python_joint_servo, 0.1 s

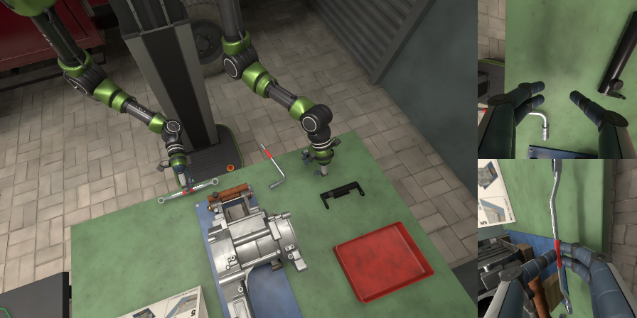R joints -45 -20 88 -105 -50 -63, 442 -83 836, 72 -3 -69, -69 5 -72, 0, tips 0 -7 142, 12 9 145, -12 9 144. L joints 24 4 90 12 -55 160, 523 399 856, 0 0 -100, 99 14 0, 38, tips 0 28 146, 12 -27 147, -12 -27 147. Torso joints 725. Base. Camera 789 48 1682, -43 10 -90, 33 94 -5
right.servo_j([-0.779, -0.348, 1.536, -1.826, -0.874, -1.100])
right.gripper.move(0.000)
right.move_thumb(0.000, -0.007, 0.142)
right.move_index(0.012, 0.009, 0.145)
right.move_middle(-0.012, 0.009, 0.144)
left.servo_j([0.423, 0.069, 1.567, 0.216, -0.968, 2.800])
left.gripper.move(0.038)
left.move_thumb(0.000, 0.028, 0.146)
left.move_index(0.012, -0.027, 0.147)
left.move_middle(-0.012, -0.027, 0.147)
torso.move(0.725)
base.move(0.000, 0.000, 0.000)

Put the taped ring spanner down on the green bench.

right.servo_j([-0.754, -0.331, 1.452, -1.949, -0.844, -0.994])
right.move_thumb(0.000, 0.011, 0.133)
right.move_index(0.012, -0.009, 0.136)
right.move_middle(-0.012, -0.009, 0.135)
left.move_index(0.012, -0.028, 0.146)
